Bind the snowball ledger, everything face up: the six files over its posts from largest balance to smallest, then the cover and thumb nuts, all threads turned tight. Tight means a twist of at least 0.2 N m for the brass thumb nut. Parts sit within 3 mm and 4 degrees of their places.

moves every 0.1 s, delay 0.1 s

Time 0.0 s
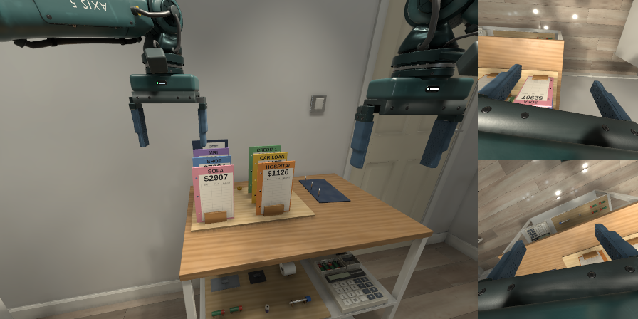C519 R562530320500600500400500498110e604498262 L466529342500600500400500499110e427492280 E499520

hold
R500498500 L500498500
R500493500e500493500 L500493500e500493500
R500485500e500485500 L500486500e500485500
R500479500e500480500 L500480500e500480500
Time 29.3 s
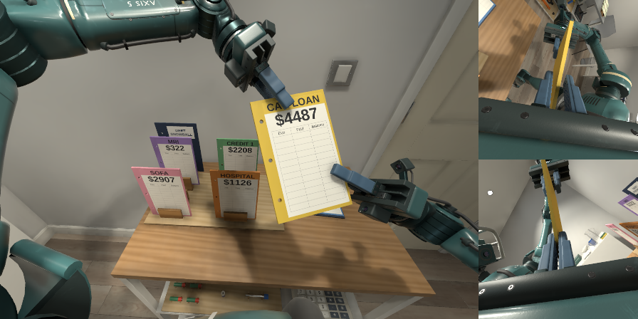C537 R540555312412459522489565575004e622581232 L521535329563562454511434426019e422508314 E517537

L492493505
R501501501 L485486510500500500500
R506507507497501500500 L482483512
R512514514494503500500 L482484512
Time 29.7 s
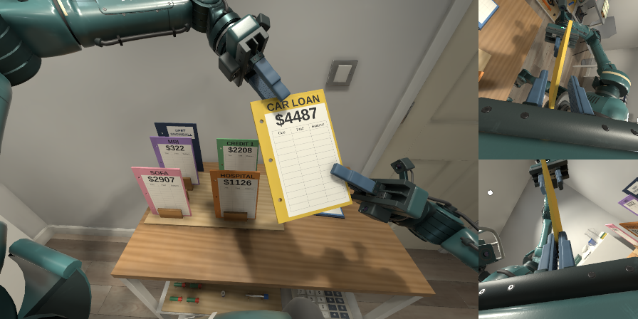C537 R540555313412459522489565575004e622581233 L517532331564562455511434426033e421508314 E517537

R520523522490506499500 L482495509502501501500
R525530527487507499500 L481509505505502501500
R527532530486508499500 L474519505507503502500e481504493
R527533530486508498500 L466524506509503502500e476506491
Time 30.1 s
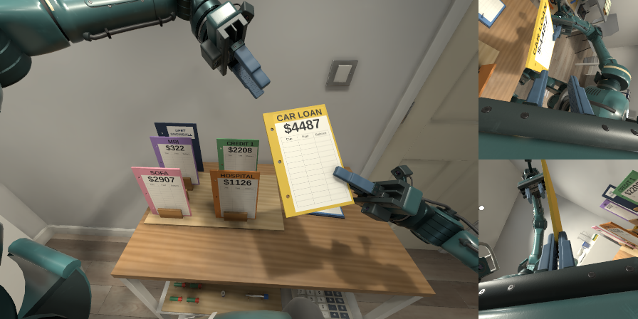C537 R548564322413464535495576565004e622581232 L509530335562564456511437423033e417508313 E517537

R528533530486508498500 L463527506510503502500e473510490
R528533530486508498500 L463527507510503502500e474512490
R528532530486508498500 L463526507510504503500e475513490
R528532529486508499500 L463527507510504503500e476513489
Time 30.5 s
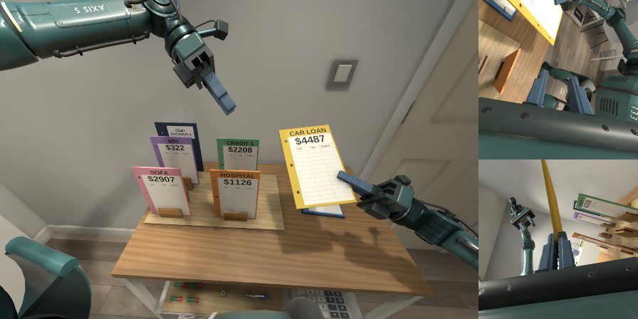C537 R561579335417477551504588547004e622580234 L493541338559572463509449414033e405512308 E517537

R528533529486508499500 L463527507510504503500e476513487
R528534529485508498500 L463526507510504502500e477515487
R528533529486508498500 L463526507510503502500e477516486
R528533528486508498500 L463526507510503503500
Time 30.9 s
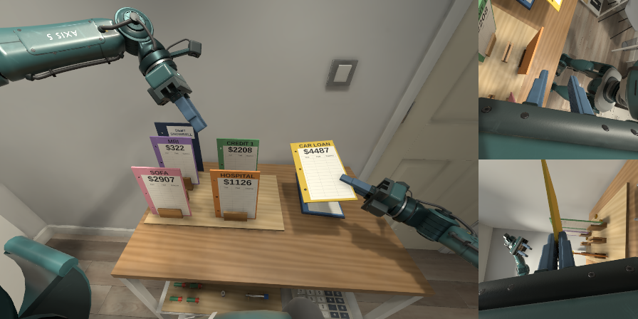C537 R573594349424492564511596525004e620579240 L477553341554579472505464407033e395519303 E517537

R526534527487508499500 L463526506510504503500
R524534526489507499500 L463527506510504503500
R518535522492505500500 L463526507510503502500
R511534517496503502500 L463526507509503502500
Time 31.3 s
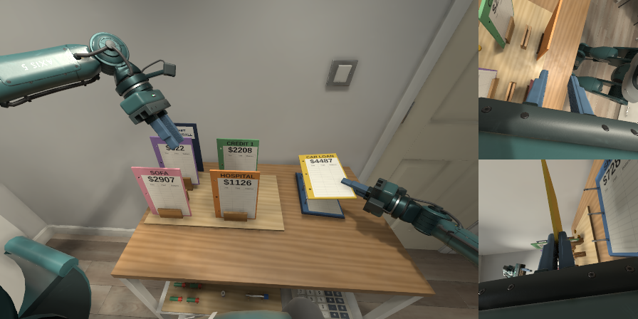C537 R585609361431507572514599504004e615580251 L460565344550585482500479402033e385527296 E517537

R505528510498501503500 L463526507510504503500
R502519507 L465524507510504503500
R501509503500501501500 L471519505508503502500
R500502501 L480514504505502501500
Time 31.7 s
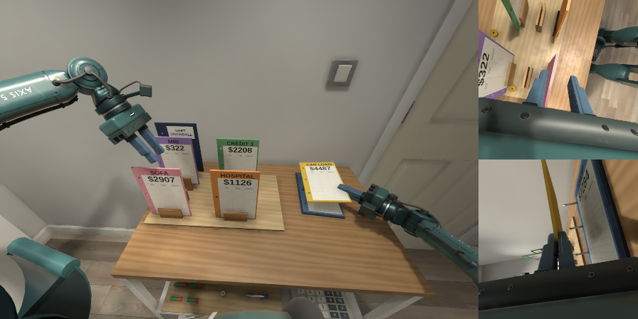C537 R588622366433508573512599499004e605584261 L444576347547588493495494400033e378536288 E517537

L490507502
L497502501501500501500
R500500500
hold
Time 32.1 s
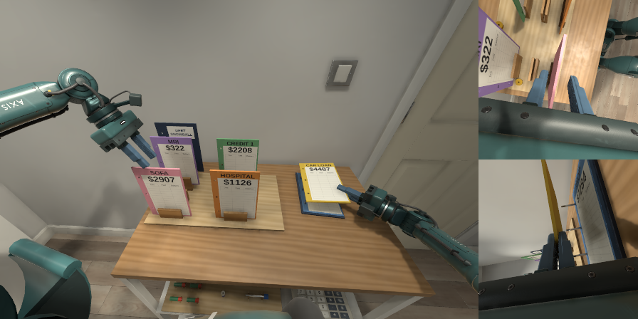C537 R588622367433508574511599499004e604585262 L438580348545589496494499400033e376539285 E517537

L500501500
R500502500 L500506500
R500504499501500501500 L500512500
R499504499 L500518500
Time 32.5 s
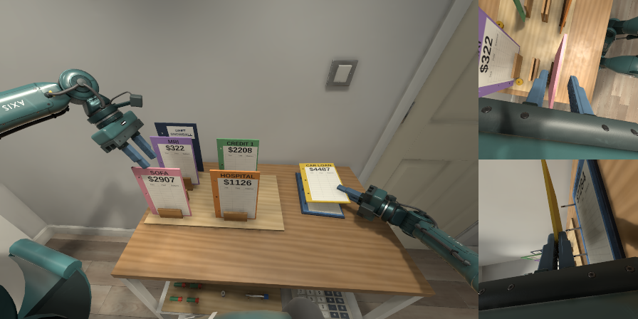C537 R588623367433508574511599499004e604585262 L438581348545589496494499400033e376539285 E517537

R500504500 L500522500
R500504500 L500520500
R500505500 L499515500
R499506500500500498500 L499508499
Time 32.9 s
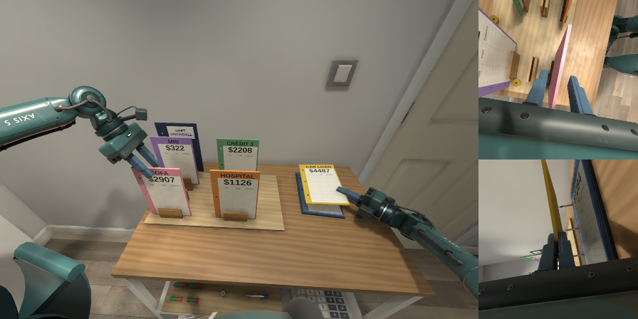C537 R588625367433507574510599500004e601586263 L438590348545589496494499400033e376541285 E517537

R499506500500500496500
R500506500499500494500
R499505500499500492500
R499503500499500492500
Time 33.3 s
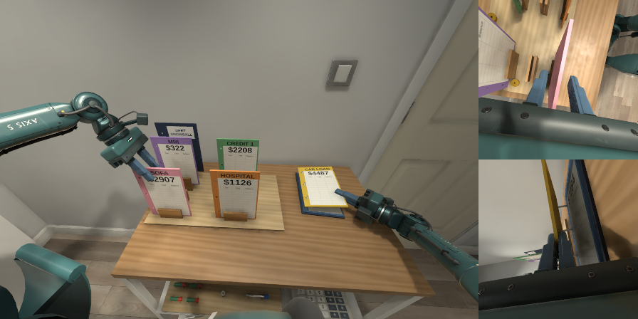C537 R587628367434512574516599499004e601586264 L438592348545589496494499400033e376541285 E517537

R498503500499500493500
R499502500
R500500500500500499500
R500500499
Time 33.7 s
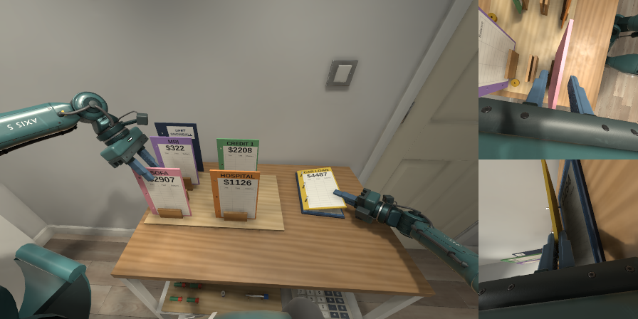C537 R587629367435519574526597498004e604585261 L438592348545589496494499400033e376541285 E517537

hold
hold
R500500500501500500539 L500500500500500500468
hold
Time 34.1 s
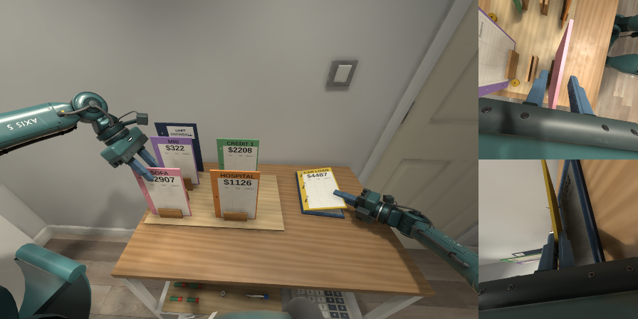C537 R587629367435520574526596497004e605585261 L438592348545589496494499400033e376541285 E517537

hold
hold
hold
hold
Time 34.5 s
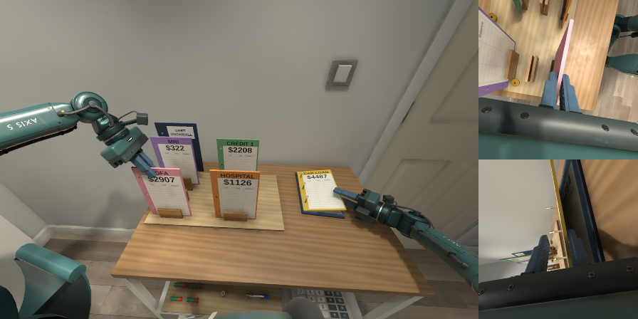C537 R587629367435519574527596498034e604585261 L438592348545589496494499400005e376541285 E517537

R501500499 L500498500
R504500495 L500491500
R509499490 L501480500
R514499484 L502467500
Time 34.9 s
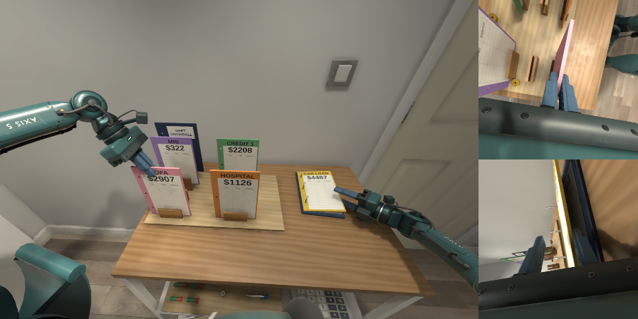C537 R588629366435519574526596498043e605585260 L438590348545589496494499400005e376541284 E517537

R517497479500499500500 L506457499499499499500
R510485474503497501500e523491474 L520459495495498499500
R499472471507495502489e526489467 L536466491491497498500
R486465471511493503500e522493467 L546472489489496498500e516477521
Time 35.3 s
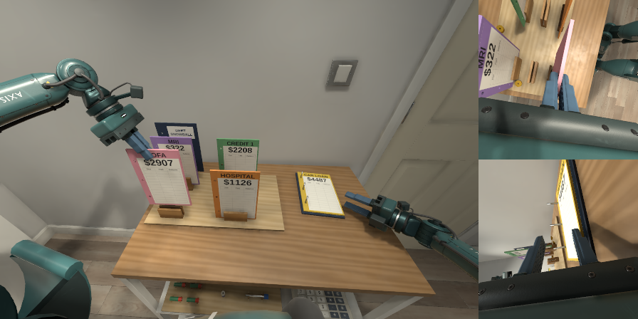C537 R593626357434517573526597501043e613583251 L442574347546589494495496400005e378537287 E517537

R475461472514492504500 L549476488488496497500e519476521
R471459471515491504500 L549477488488496497500
R471458471515490504500 L549477488488496497500
R471459471515490505500 L550476488488496497500
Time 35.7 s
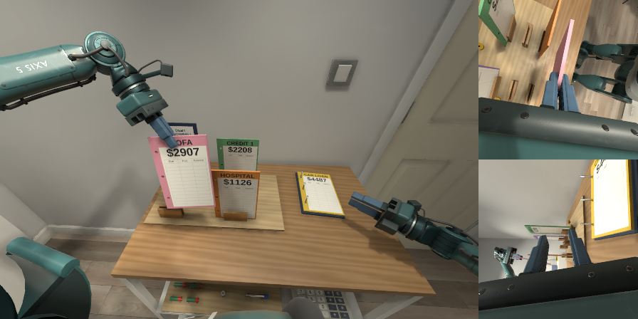C537 R584609344426501567520595522032e621580237 L463562342550585481501478403005e386527297 E517537

R471459471515490505500 L550476489488495497500
R472459470516490504500 L549476488488495497500e528480517
R472459470516491504500 L549476488488496497500
R472460470515491504500 L549476489489496497500
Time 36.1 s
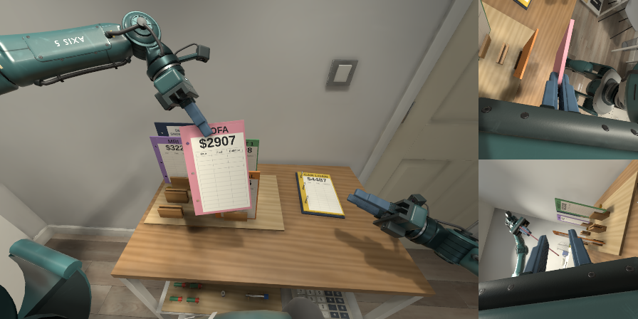C537 R572591331418482553510588546032e624579229 L486552337555578469506459409005e398518306 E517537

R472460471515490504500 L550476489488496497500
R472460470515490504500 L549476489488495497500e532488513
R474462471514491504500 L547476489489495497500e531488510
R479469476512493504500 L538480491491497497500e526492508
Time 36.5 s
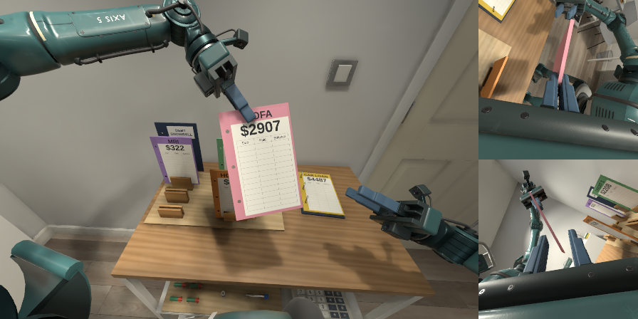C537 R559573317413466535497576565032e624578225 L508541331560569459510443419005e413512313 E517537

R485477483509494503500 L527487494493498498500e519495505
R492488491 L514493498496498498500
L504498499
hold
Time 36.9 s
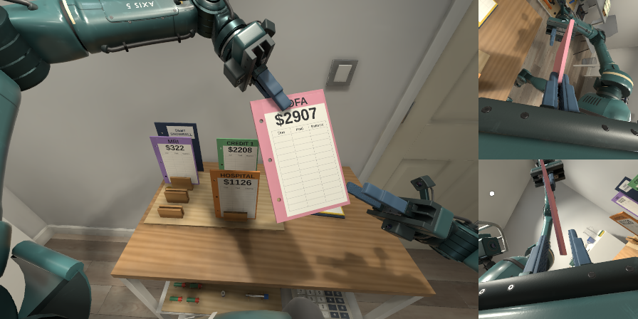C537 R552563309412459523489566574032e624578225 L521535329563563454512434426005e421510315 E517537

hold
hold
hold
R493492503501500500500e500498506
R485485506e499498512
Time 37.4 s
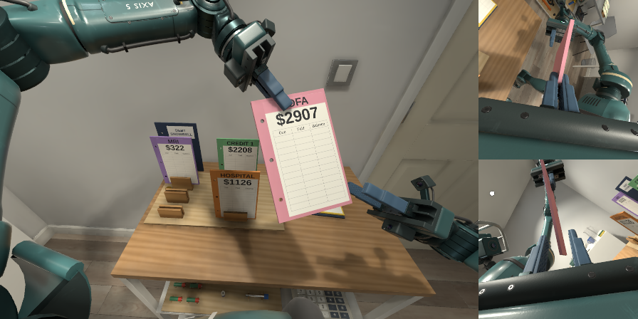C537 R552563309412459523488566574032e625578225 L521535328564562455511434426005e421510315 E517537

R479484507501499499500
R478485507
R482489506 L500499500
R487493503
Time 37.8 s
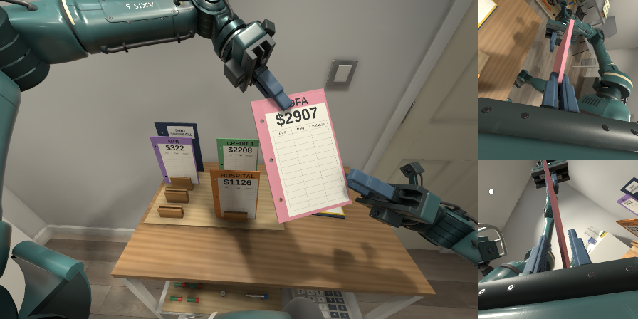C537 R544556312411459521488565575032e624578231 L521535328564562455511434426005e421510315 E517537

R493497501
hold
hold
R500500500500500500468
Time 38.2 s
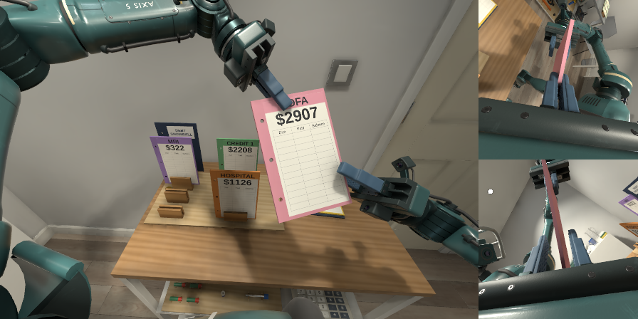C537 R540554313411459522488565575032e623579233 L521535329564562455511434426005e421510315 E517537

hold
hold
hold
hold
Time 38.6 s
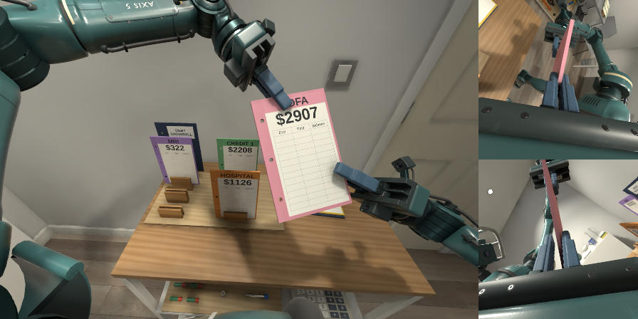C537 R540554313411459522488565575009e623579233 L521535328564562455511434426005e421510315 E517537

hold
L500500500500500501514
L500500500
hold
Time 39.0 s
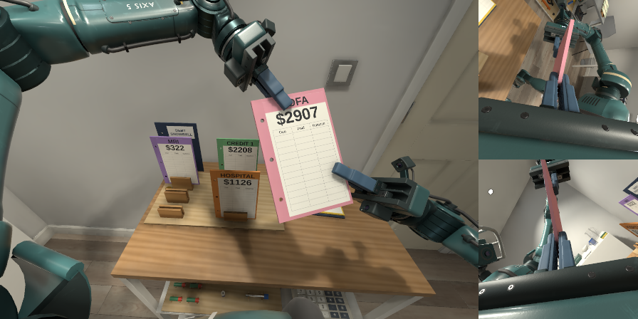C537 R540554313411459522488565575004e623579233 L521535328563562454511434426010e421510315 E517537

hold
L499499501501500500514
L492493506
R501501501500501501500 L485486510
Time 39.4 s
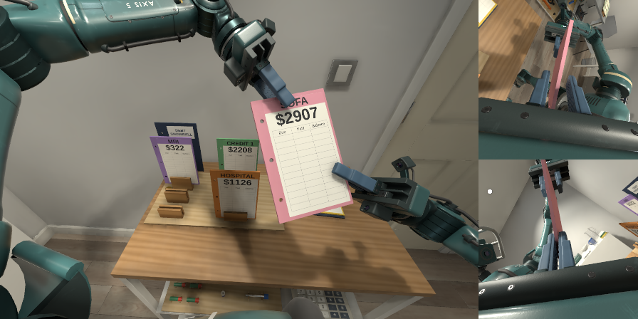C537 R540554313411460522488565575004e623579233 L520534329563563454511434425032e421510315 E517537

R506507507497502500500 L482483512
R512514514493503500500 L483485513
R519523521490505499500 L488497514503501501500
R525530527487507499500 L492512516507502502500
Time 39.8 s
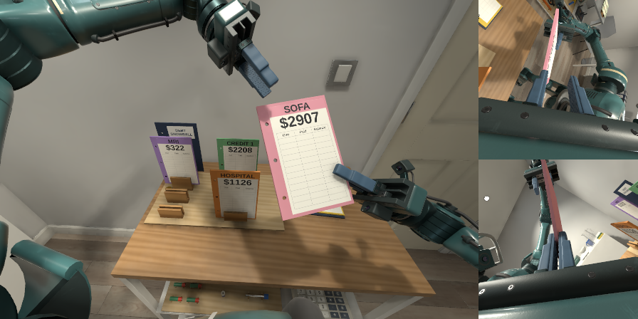C537 R544559317412462528491570570004e623579233 L513528335563563455511435425033e420509314 E517537

R528532530486508499500 L492525523510504502500
R527533530486508498500 L489533529513505503500
R527533530486508498500 L488535532515505503500e503506504
R527533529486508498500 L487535532516505503500e503505504
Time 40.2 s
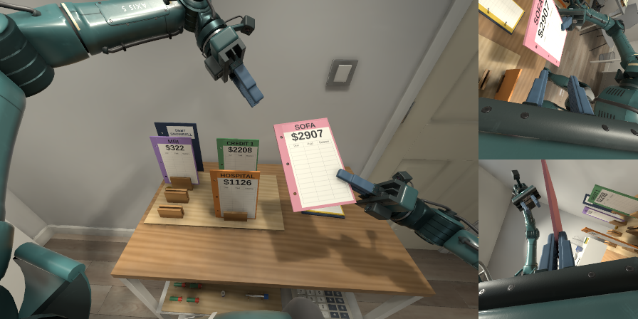C537 R556573330415472545501584554004e623579233 L508540345558572463508449414033e421512316 E517537

R528533529486508498500 L488534532516505503500
R528533530486508499500 L488535533515505504500
R528533529486508499500e497497514 L488535533515505504500
R528533528486509498500 L488534532515505503500
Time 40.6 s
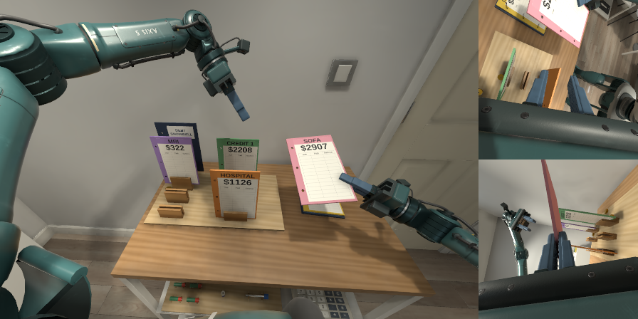C537 R568588344421485559508594534004e622579237 L503555360552582477503471404033e422515318 E517537

R528533529486509498500 L488533533516505503500
R527534529486508499500 L488532532515505503500
R526533527487507499500 L491527526512504503500
R524534525489507499500 L494519518509503502500
